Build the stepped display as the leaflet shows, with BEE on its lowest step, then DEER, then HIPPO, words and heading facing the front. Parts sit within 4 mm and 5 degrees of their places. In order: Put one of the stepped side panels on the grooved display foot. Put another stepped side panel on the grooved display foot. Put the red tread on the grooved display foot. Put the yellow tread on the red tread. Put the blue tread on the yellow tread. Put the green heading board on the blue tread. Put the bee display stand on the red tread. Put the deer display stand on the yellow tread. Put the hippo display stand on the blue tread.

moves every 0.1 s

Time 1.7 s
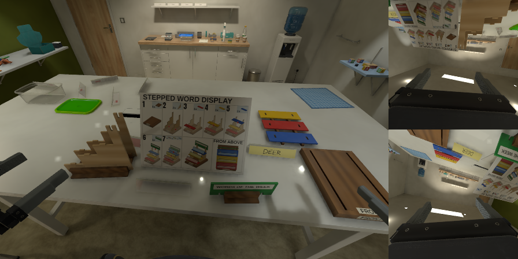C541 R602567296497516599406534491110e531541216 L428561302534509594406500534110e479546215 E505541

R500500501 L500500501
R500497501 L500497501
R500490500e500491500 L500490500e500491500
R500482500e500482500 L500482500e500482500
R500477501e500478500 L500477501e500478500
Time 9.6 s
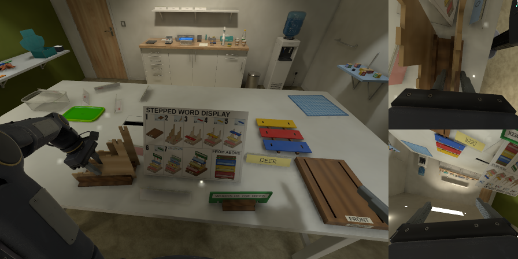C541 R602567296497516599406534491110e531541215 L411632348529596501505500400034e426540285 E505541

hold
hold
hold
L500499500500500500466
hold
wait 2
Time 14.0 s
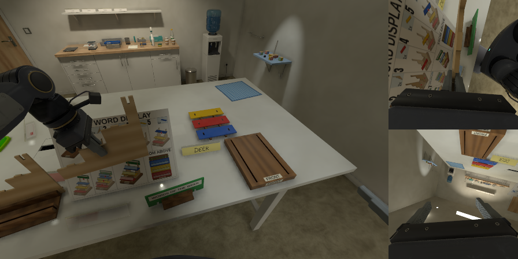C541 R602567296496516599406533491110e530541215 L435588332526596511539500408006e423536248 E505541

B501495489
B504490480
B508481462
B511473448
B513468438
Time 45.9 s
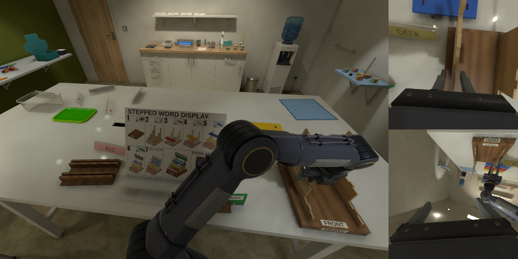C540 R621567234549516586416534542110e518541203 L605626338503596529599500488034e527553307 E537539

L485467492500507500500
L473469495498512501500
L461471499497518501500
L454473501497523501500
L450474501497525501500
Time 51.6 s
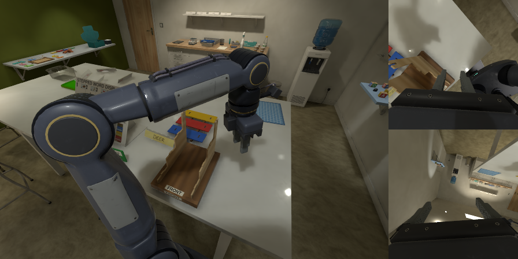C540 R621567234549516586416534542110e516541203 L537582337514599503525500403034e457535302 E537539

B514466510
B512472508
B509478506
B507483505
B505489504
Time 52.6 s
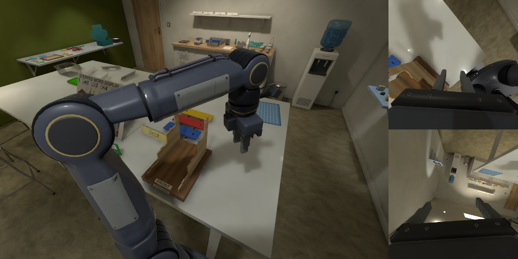C540 R621567234549516586416534542110e519541202 L537582337514599503525500403034e460535301 E537539

B503485523
B504482529
B504479534
B504476540
B505473544
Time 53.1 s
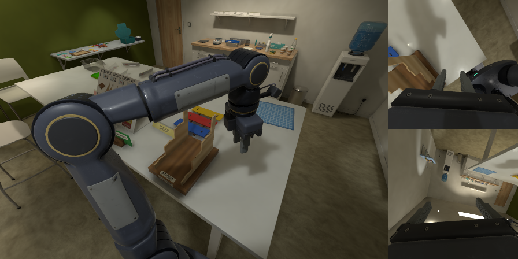C540 R621567234549516586416534542110e516541203 L537582337514599503525500403034e459535303 E537539

B506469550
B507466555
B508464560
B509462562
B509459567
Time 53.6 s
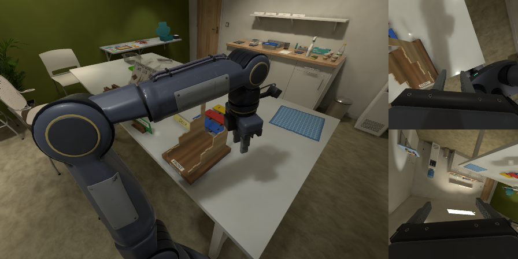C540 R621567234549516586416534542110e516541203 L537582337514599503525500403034e459535304 E537539

B509457570
B510455573
B511453577
B511452579
B511451580
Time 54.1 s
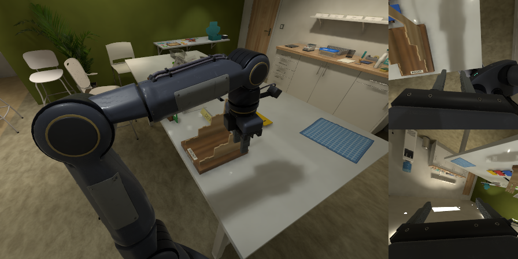C540 R621567234549516586416534542110e515541204 L537582337514599503525500403034e459535304 E537539

B511450582
B512449583
B512448584
B513447587
B513448587
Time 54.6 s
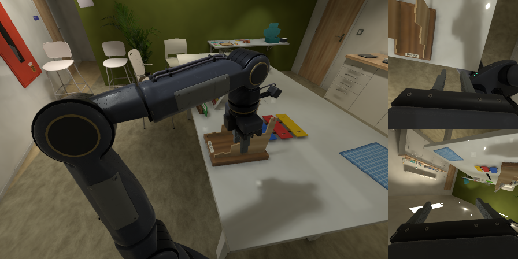C540 R621567234549515586416534542110e515541204 L537582337514599503525500403034e459535305 E537539

B513448587
B512448585
B511448584
B511449583
B512450582
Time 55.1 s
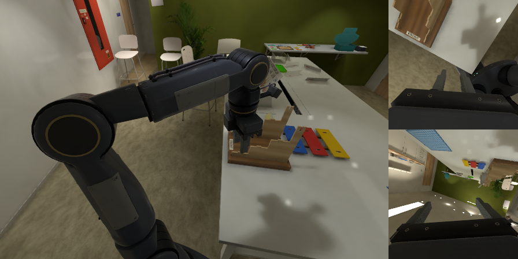C540 R621567234549515586416534542110e515541204 L537582337514599503525500403034e459535305 E537539

B512452579
B511453577
B510455575
B509457570
B509459568
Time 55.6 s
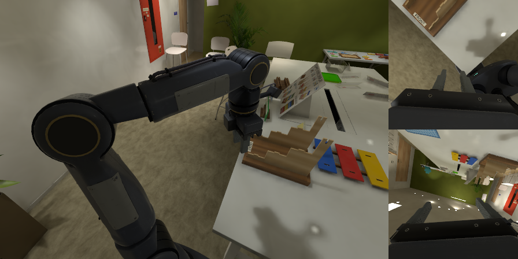C540 R621567234549516586416534542110e515541204 L537582337514599503525500403034e459535304 E537539

B509460565
B508464559
B507466555
B506469551
B505471546
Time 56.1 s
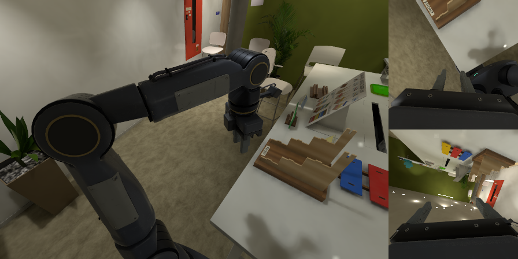C540 R621567234549516586416534542110e516541203 L537582337514599503525500403034e459535303 E537539

B505475540
B504479535
B503482530
B503485525
B502488520
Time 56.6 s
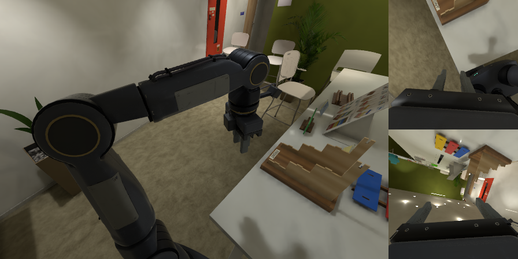C540 R621567234549516586416534542110e517541203 L537582337514599503525500403034e459535302 E537539

B501492513
B501495507
hold
hold
hold
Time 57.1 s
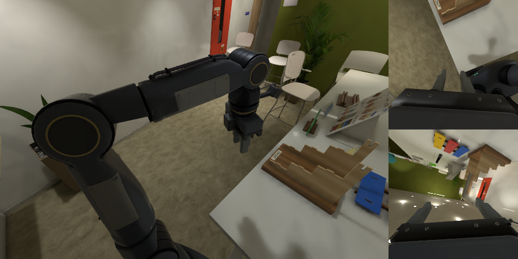C540 R621567234549516586416534542110e518541202 L537582337514599503525500403034e459535301 E537539

hold
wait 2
E488499
E462498
E428497
E396497
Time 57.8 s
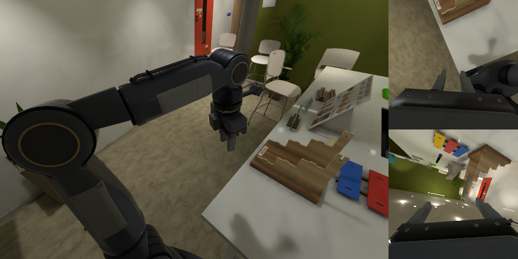C539 R620567249538516591411534531110e522541205 L523582340513599505538500408034e450535295 E530539

E373496
E362496
E363496
E380496
E408497
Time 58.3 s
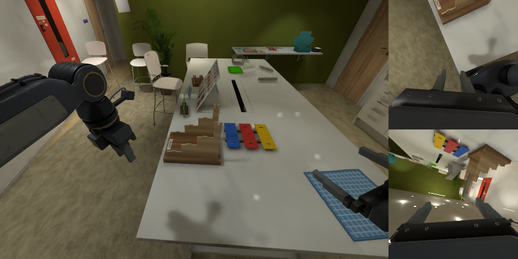C538 R586568315476516596410534472110e534542221 L455583331508599512585500448034e423535251 E494538

E444498
hold
hold
hold
hold
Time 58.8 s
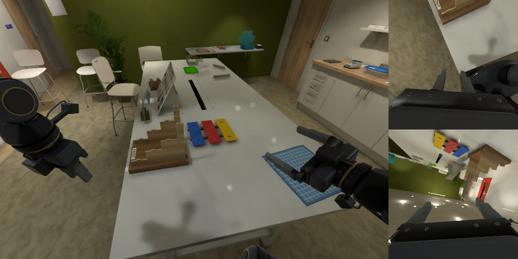C538 R562568333453516587420534450110e536542229 L431583315505599514596500471034e421535230 E479538

hold
hold
R497504507498496497473
R493510515496491493500
R490516523494486489500
R488519528493483487500
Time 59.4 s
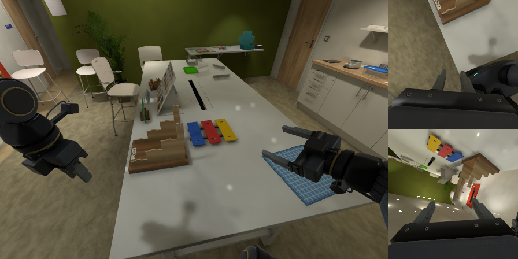C538 R559573341443528577433539436083e543539235 L431583315505599514596500471034e421535230 E479538

R486522532492480484500
R486523533492480483500
R486523533493480483500
R486523534494479482500
R487523534496479482500
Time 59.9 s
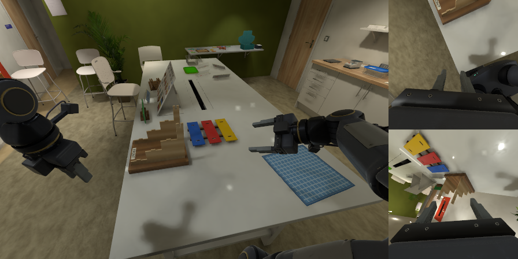C538 R552584357432554550472543414083e560534259 L431583315505599514596500471034e421535230 E479538

R488523535497480481500
R488522534498480481500
R489522534499480481500
R490522535500480481500
R490521535502480481500
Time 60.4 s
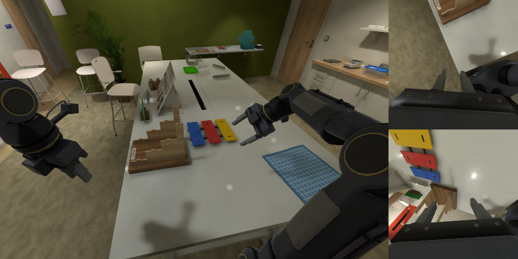C538 R545598378444581520527540413083e570538287 L431583315504599514596500471034e421535230 E479538

R490520534504480481500
R491520534505480482500
R491519535506481482500
R491520537507480482500
R490520538509480483500
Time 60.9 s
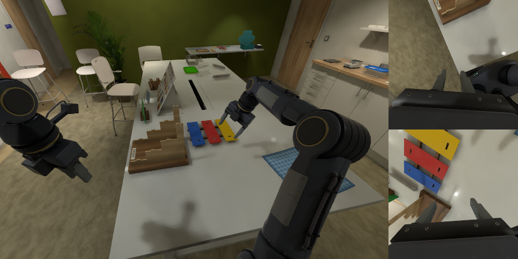C538 R540610399469594512570531435083e568547311 L431583315504599514596500471034e421535229 E479538

R490520539510480484500
R491518539511480484500
R491518539512479485500
R490519540514479487500
R489519540515479488500
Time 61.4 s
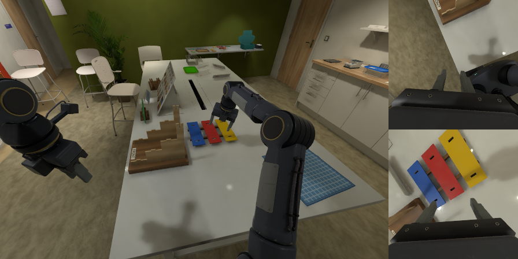C538 R534620421488596525595519474083e559557328 L431583315504599514596500471034e421535229 E479538

R489517540516480489500
R489516540517480491500e494519517
R489515538516480491500e496520517
R491516535515482492500
R492518527512486494500
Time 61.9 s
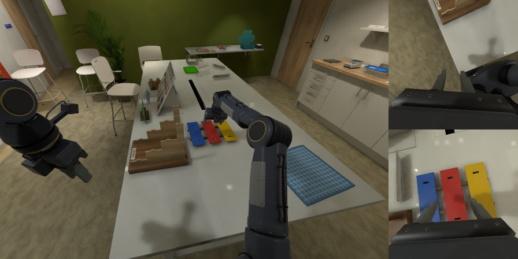C538 R528630441491588547599504512083e555567338 L431583315504599514596500471034e421535229 E479538

R494522518509490496500
R498521509505495498500
R500516502502498500500
R501508499
hold
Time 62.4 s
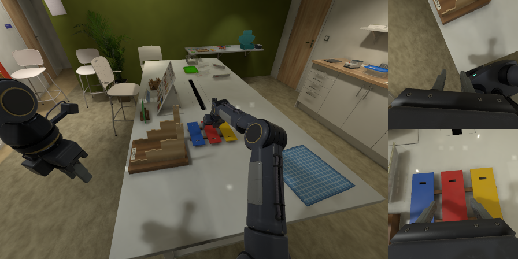C538 R527639445489585552598500520083e555572341 L431583315504599514596500471034e421535229 E479538

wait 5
R500498498
hold
R500498498
hold
hold
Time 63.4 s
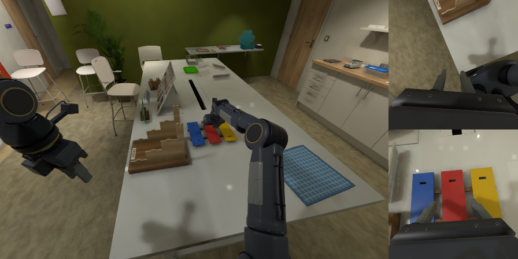C538 R527638445489585552598500520083e555572341 L431583315505599514596500471034e421535229 E479538

R500506499
R500513500501501500500
R500517500
R499516499
R500514499
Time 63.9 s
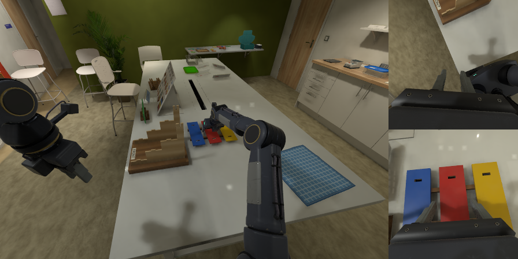C538 R527646445490585552598500519083e554574342 L431583315505599514596500471034e421535229 E479538

R500510499
R501505499
hold
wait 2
R499499498500500500460
R499499498500500500460
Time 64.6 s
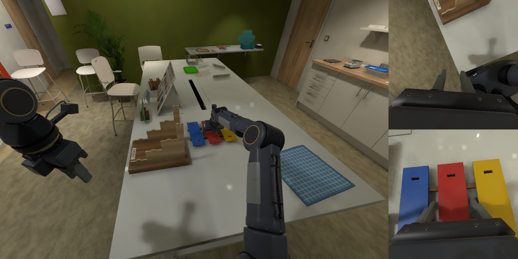C538 R527648445490585552598500519083e554575343 L431583315504599514596500471034e421535229 E479538

R500499499500500500460
R500499499500500500460
R500499499500500500490
R500499499500500500490
R500499499500500500490
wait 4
R500488498
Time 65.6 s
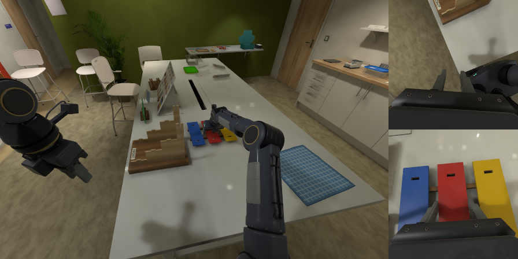C538 R527648445490585552598500519069e554575343 L431583315505599514596500471034e421535229 E479538

R500475498
R496465496
R492461493
R484455487
R478454481
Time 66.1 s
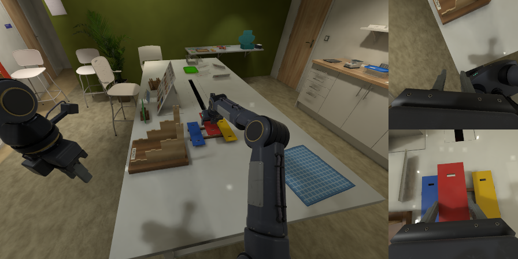C538 R522628441490585552598500519069e553567338 L431583315504599513596500471034e421535229 E479538

R474451477
R474451477
R474451478
R473452478
R472453477
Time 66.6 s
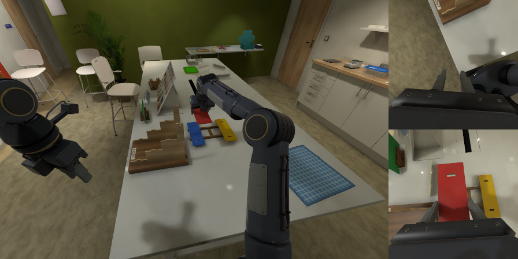C538 R508602430490585552598500519069e547555328 L431583315504599514596500471034e421535229 E479538

R470453476
R467455476
R464460476
R459469476e479498497
R454479477
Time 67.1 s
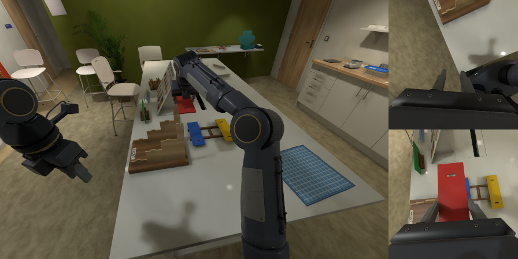C538 R488582417490585552598500519069e538550323 L431583315504599514596500471034e421535229 E479538

R451496479
R449512479500499500500
R452524481
R454530482
R456535482
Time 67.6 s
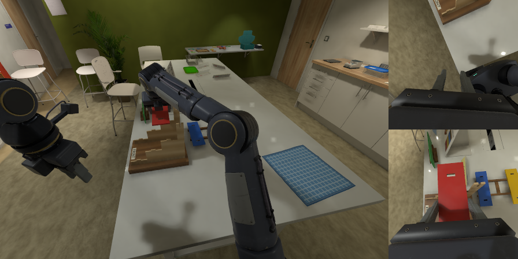C538 R464590408490585552598500519069e525551322 L431583315505599514596500471034e421535229 E479538

R458536482
R459538483
R461538484
R463536485
R466534486
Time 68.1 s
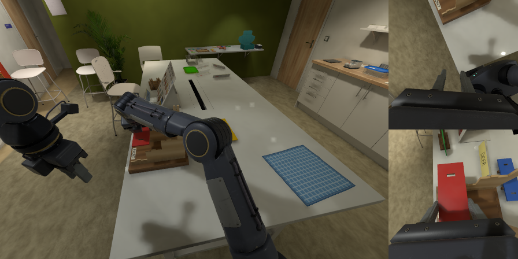C538 R440612399490585552598500520069e511557322 L431583315505599514596500471034e421535229 E479538

R473529488
R480525491
R489520494
R495517496
R500516498
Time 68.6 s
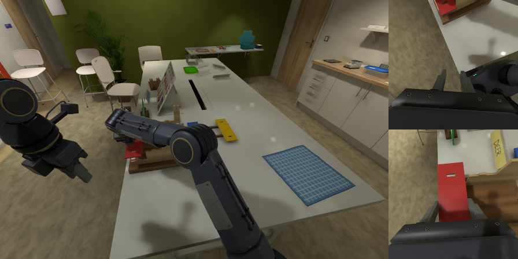C538 R432625396490585552598500520069e503562322 L431583315505599514596499471034e421535229 E479538

R503516499e502504505
R505516500
R506516500
R505514500
R504512500
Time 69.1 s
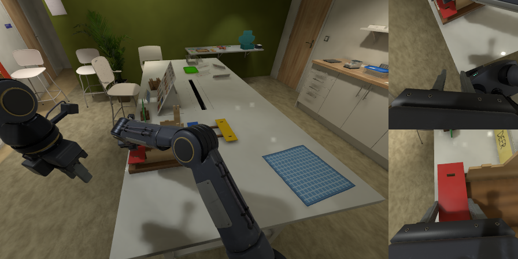C538 R434634396490585552598500520069e504564324 L431583315505599514596499471034e421535229 E479538

R503507499
hold
hold
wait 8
R502499500
hold
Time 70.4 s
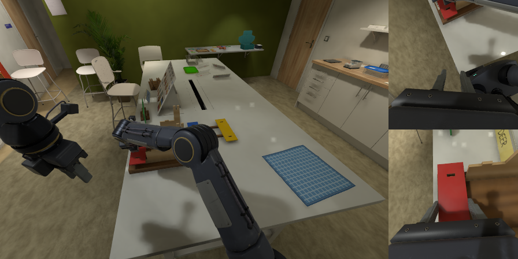C538 R434635396490585552598500520069e504564325 L431583315505599514596499471034e421535229 E479538

hold
hold
R502501499
R503503499501500500500
R503504500
R502503500
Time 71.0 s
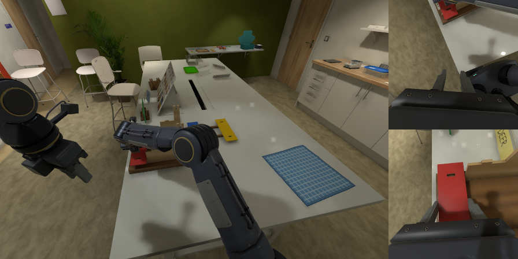C538 R435636396490584553598500520069e504564324 L431583315505599514596499471034e421535229 E479538

R502502500
R501502499
R501503499
R501505500
R501503500
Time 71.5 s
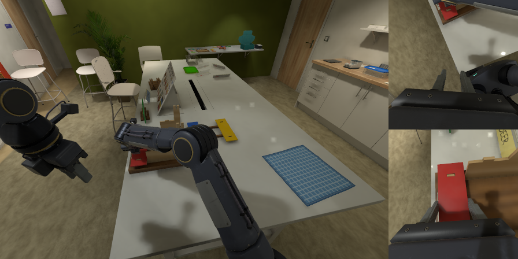C538 R435638397490584553598500520069e504564325 L431583315505599514596499471034e421535229 E479538

hold
hold
R501499499
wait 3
R501499500500500500514
hold
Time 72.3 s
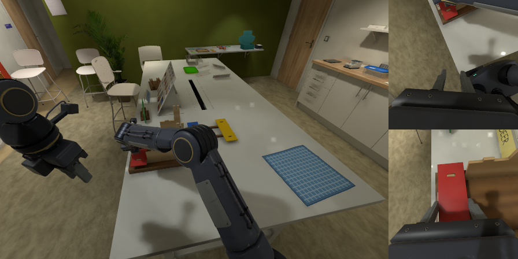C538 R435638397490584553598500520069e504564325 L431583315505599514596499471034e421535229 E479538

hold
hold
hold
hold
hold
hold
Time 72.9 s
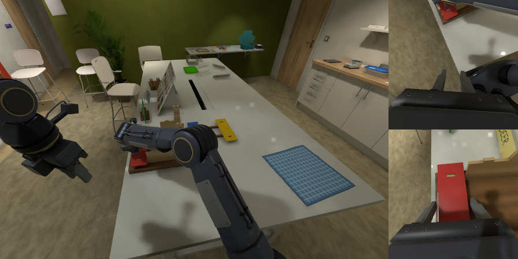C538 R435638397490584553598500520083e504564325 L431583315505599514596499471034e421535229 E479538

R501490499
R503479499
R507469499
R514464499
R526462500
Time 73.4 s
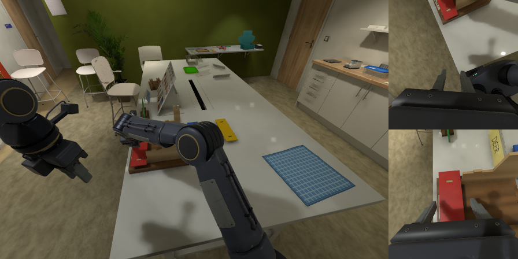C538 R437628397489584553598500520083e508560323 L431583315505599514596499471034e421535229 E479538

R538461502
R545461503
R546465505
R549468510
R551475515
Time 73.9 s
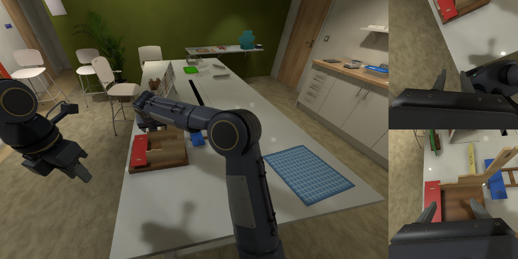C538 R458609399489584553598500520083e527548319 L431583315505599514596499471034e421535229 E479538

R552482520
R551488523
R551493527
R549499528
R550504529e522509512
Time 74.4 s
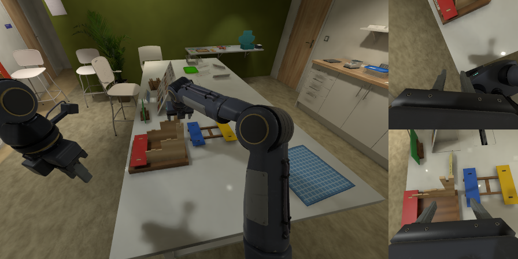C538 R488602413489585552598500520083e541547320 L431583315505599514596499471034e421535229 E479538

R551508529e521510513
R550512529
R548515528500500500500
R547518527
R547521526
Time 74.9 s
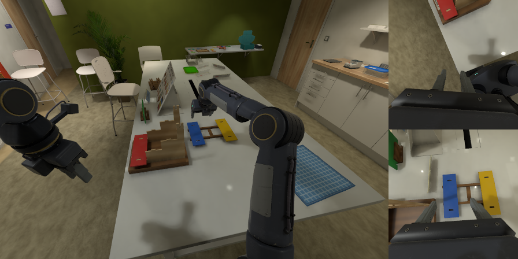C538 R514609429489585552598500520083e551554327 L431583315505599514596500471034e421535229 E479538

R546523525
R545526525
R544526524
R544526524
R542525522
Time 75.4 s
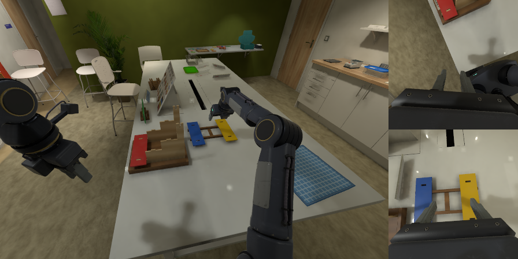C538 R536622442489585552598500520083e559566336 L431583315505599514596500471034e421535229 E479538

R537525520
R526524514
R516524508500501500500
R507520503
R502516500500500500500
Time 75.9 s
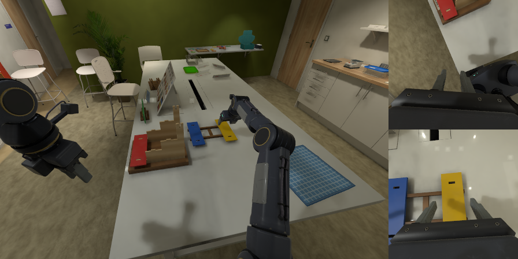C538 R551637451490585552598500519083e563578342 L431583315504599514596500471034e421535229 E479538

R500508498
hold
hold
hold
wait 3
R498498498
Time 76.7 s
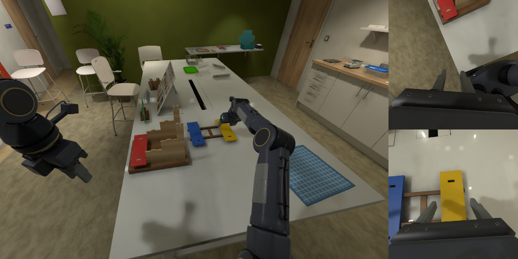C538 R551639450490585552598500519083e563578342 L431583315504599514596500471034e421535229 E479538

hold
hold
hold
R499510498
R498519498
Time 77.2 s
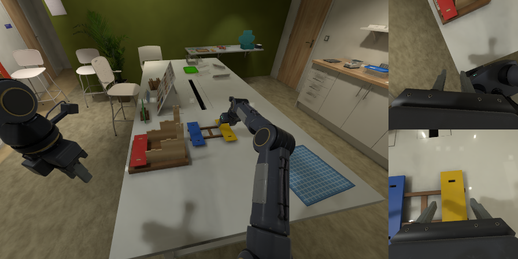C538 R551640450490585552598500519083e563578342 L431583315504599514596500471034e421535229 E479538

R498521498
R499516498501500500500
R500509498
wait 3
R500499499500500500460
R500499499500500500460
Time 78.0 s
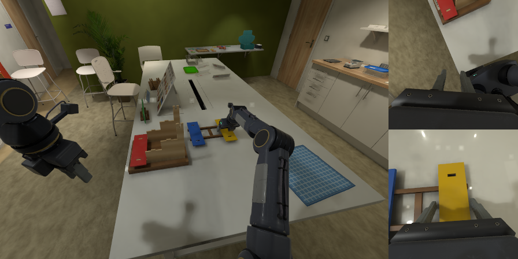C538 R550648450489585552598500519083e564580343 L431583315504599514596500471034e421535229 E479538

R500499499500500500460
hold
hold
R499499498500500500460
R499499498500500500490
R500499498500500500490
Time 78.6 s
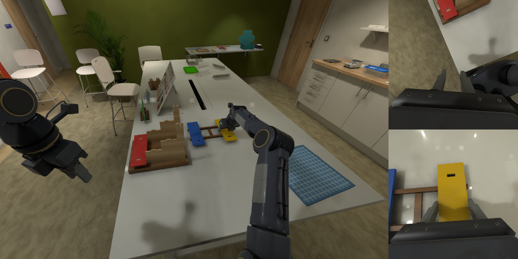C538 R550648450490585552598500519069e564580343 L431583315504599514596500471034e421535229 E479538

R500499499500500500490
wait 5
R499487498
R498474498
R493464496
R486462491e496483492
